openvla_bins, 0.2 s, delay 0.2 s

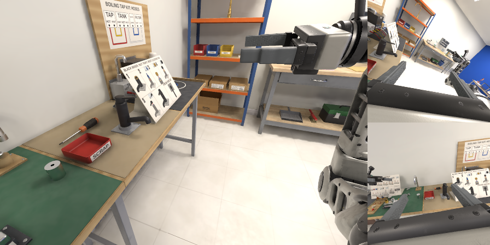R 123 -140 294, -93 -13 35, 36 -57 74, 110. L -255 -9 144, 60 -35 72, 76 -3 -65, 110. Base. Head -30 31. Camera 419, 0 -86 -51

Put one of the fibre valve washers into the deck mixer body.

127 128 128 128 128 128 255 128 128 128 128 128 128 255 129 128 150 128 128
